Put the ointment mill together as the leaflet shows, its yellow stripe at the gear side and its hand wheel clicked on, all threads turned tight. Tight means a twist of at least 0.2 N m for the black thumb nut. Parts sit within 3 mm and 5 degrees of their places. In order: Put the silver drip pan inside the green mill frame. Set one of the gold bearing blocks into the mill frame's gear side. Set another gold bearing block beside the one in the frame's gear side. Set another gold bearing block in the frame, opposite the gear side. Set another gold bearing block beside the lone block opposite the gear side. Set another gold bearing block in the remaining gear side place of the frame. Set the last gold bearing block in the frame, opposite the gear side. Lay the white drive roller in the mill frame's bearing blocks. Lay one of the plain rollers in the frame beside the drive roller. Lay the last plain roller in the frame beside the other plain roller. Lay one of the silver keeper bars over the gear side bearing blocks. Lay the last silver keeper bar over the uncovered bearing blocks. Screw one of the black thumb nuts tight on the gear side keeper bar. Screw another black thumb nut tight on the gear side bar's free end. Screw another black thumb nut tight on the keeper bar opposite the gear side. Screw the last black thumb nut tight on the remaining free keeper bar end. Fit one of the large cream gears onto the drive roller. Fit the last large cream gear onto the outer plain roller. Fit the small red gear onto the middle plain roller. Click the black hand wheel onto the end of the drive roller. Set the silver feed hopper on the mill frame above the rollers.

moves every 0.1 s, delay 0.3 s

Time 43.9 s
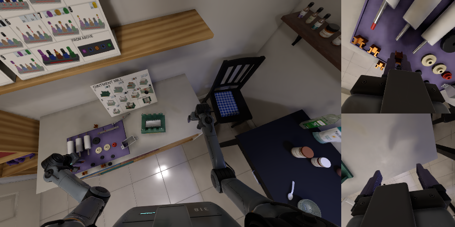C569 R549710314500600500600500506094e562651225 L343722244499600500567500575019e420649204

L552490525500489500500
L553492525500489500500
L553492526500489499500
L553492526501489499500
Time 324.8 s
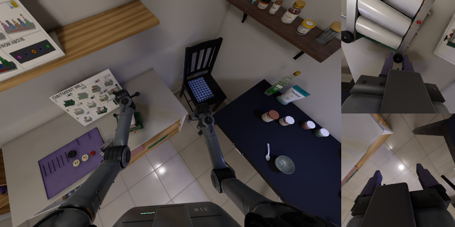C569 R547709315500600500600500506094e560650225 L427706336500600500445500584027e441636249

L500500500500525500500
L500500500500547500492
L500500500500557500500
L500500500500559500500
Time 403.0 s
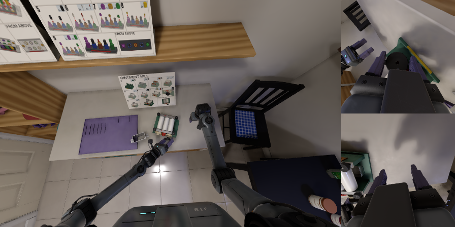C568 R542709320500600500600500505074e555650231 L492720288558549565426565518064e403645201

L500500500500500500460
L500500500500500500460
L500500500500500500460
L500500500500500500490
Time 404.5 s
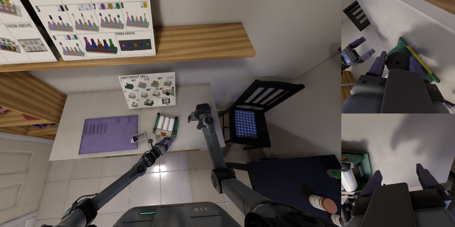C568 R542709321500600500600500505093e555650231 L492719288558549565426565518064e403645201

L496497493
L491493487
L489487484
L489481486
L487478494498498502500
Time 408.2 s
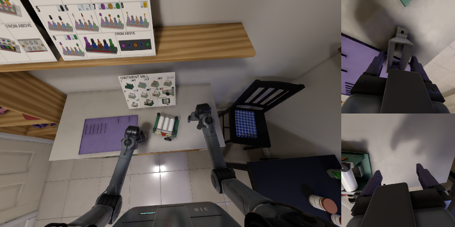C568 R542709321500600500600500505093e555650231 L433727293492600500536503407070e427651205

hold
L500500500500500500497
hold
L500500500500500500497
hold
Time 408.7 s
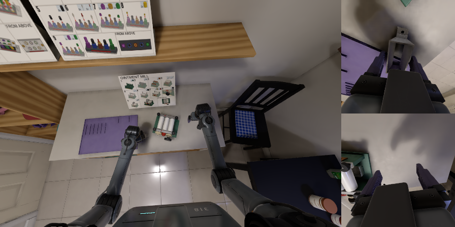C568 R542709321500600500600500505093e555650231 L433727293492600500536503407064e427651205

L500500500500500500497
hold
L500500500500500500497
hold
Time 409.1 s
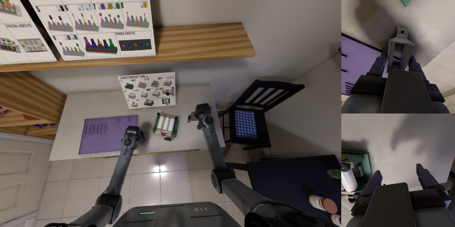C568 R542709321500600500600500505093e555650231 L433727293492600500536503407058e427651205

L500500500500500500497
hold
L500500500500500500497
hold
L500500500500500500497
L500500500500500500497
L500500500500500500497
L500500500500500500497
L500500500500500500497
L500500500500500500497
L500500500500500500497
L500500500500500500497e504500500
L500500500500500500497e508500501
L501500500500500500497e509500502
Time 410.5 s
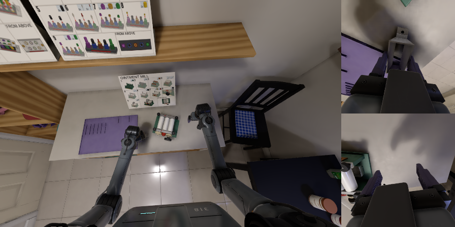C568 R542709321500600500600500505093e555650231 L433727293492600500536503407053e427651205

Le509501503
Le509501503
L500500500e510501504
L500497500e507500504
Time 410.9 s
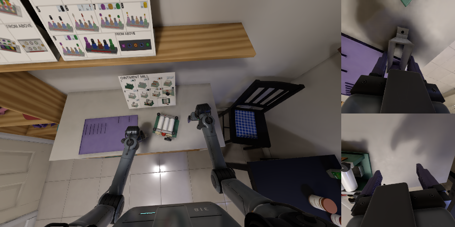C568 R542709320500600500600500505093e555650231 L433727293492600500536503407053e430651205

L500489500500500501497e498500501
L500476501500500501497
L500458501500499500497
L502447503500498500497
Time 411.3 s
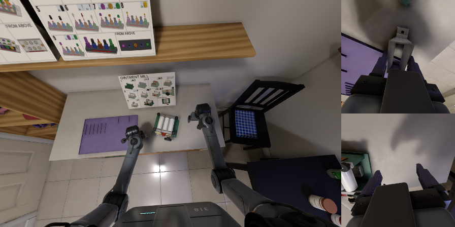C568 R542709321500600500600500505093e555650231 L433726293492600500536503407053e434651207

L507446505500496499500
L517453509499490499500
L531468515499482498500
L543482523500475498500
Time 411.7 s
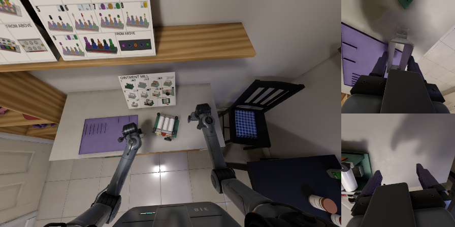C568 R542709320500600500600500505093e555650231 L434710293491600500538504407053e423650207

L552493527501471497500
L554498529502469497500
L555499529502468497500
L553499529502469497500
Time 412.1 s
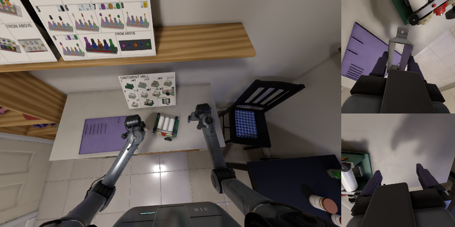C568 R542709320500600500600500505093e555650231 L446695299494600498560502420053e419649220

L548499526502472498500
L538502520502478499500
L522510512501487499500
L509515505501494499500
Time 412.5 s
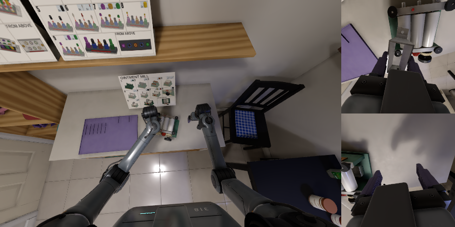C568 R542709321500600500600500505093e555650231 L470695312499600499590501456053e435647236

L502513501
L500508500
L499503500500500500497
L499501500500500500497
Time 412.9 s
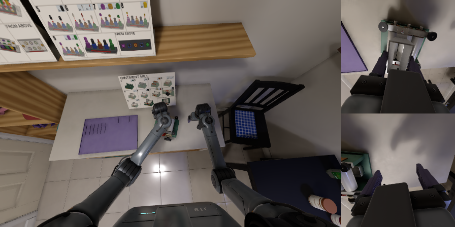C568 R542709321500600500600500505093e555650231 L481699318500600500598500478053e447644240

L499500500500500500497
L500500500500500500497
L500499500500500500497
L500499500500500500497
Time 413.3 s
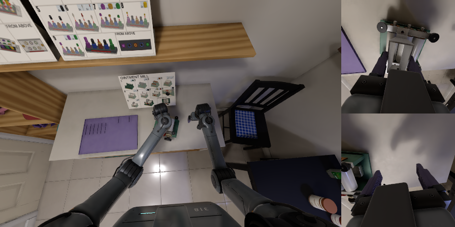C568 R542709321500600500600500505093e555650231 L481701318500600500598500478053e449644239

L500500500500500500497
L500500500500500500497
L500500500500500500497
L500499500500500500497
L500499500500500500497
L500500501500500500497e497501498
L500500501500500500497e496502495
L499500500500500500497e496503495
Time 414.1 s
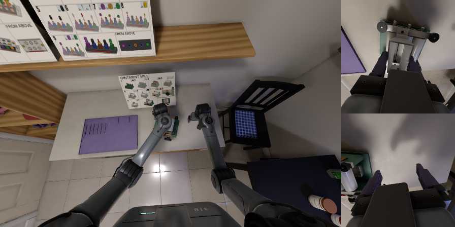C568 R542709320500600500600500505093e555650231 L481701318500600500598500478053e449644239

L500503500500500500497e498502495
L500506500500500500497
L500507500500500500497
L501507500
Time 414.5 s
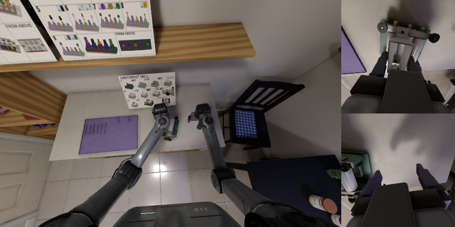C568 R542709320500600500600500505093e555650231 L481701318500600500598500478053e447645238

L501504500
hold
hold
L499503500
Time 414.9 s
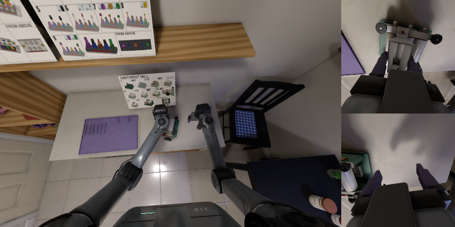C568 R542709320500600500600500505093e555650231 L481704318500600500598500478053e448645237

L499506500500500500513
L500504500
hold
hold
hold
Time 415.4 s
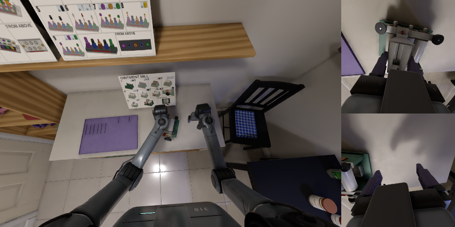C568 R542709320500600500600500505093e555650231 L481706318500600500598500478054e449645237

hold
hold
hold
L500492500
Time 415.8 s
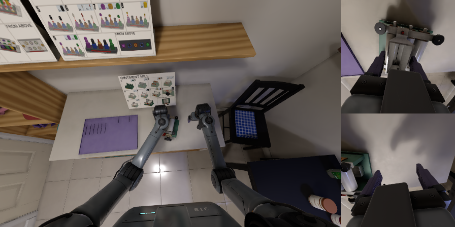C568 R542709321500600500600500505093e555650231 L481706318500600500598500478066e449645237

L499483500
L492477499500499500500
L487477497500497500500
L490486498
Le496502496
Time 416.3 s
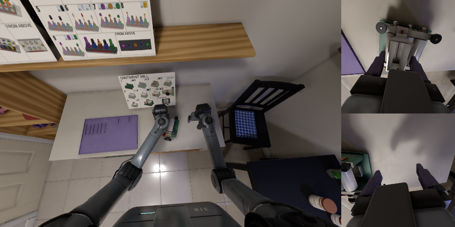C568 R542709321500600500600500505093e555650231 L481702318500600500598500478066e447645237

L501500500
hold
L488499498500497500528e495503489
L466498493500492500500e485507481
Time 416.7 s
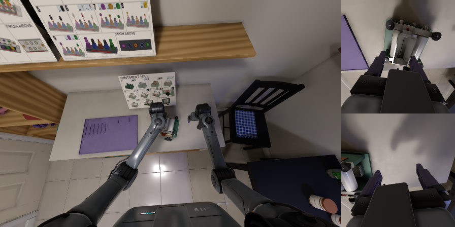C568 R542709321500600500600500505093e555650231 L477696317500600500598500481066e442646236

L448497488500488500500
L442496487500486500500
L443496487500486500500
L445497487500486500500
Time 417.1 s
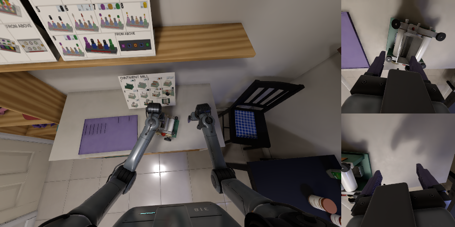C568 R542709321500600500600500505093e555650231 L471696316500600500599500487072e439648232

L454497489500488500500e491502483
L469498493500492501500e498501488
L484499496500496501500
L494500499
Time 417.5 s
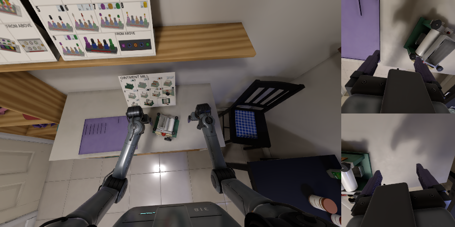C568 R542709320500600500600500505093e555650231 L446694310500600501600500508094e430650223

hold
hold
hold
hold
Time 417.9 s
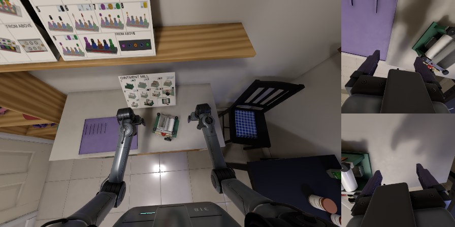C568 R542709320500600500600500505093e555650231 L436693308500600501599500516094e430650219

hold
hold
hold
hold
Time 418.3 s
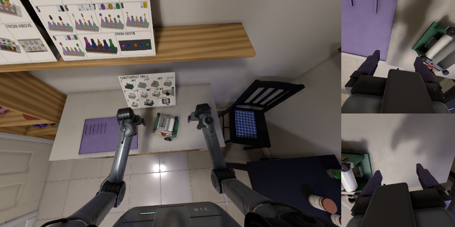C568 R542709321500600500600500505093e555650231 L436693308499600501599500516094e430650219

hold
hold
hold
hold
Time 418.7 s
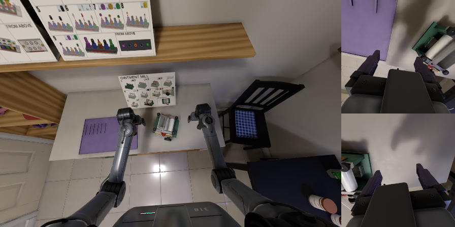C568 R542709321500600500600500505093e555650231 L436693308499600501599501516094e430650219

done
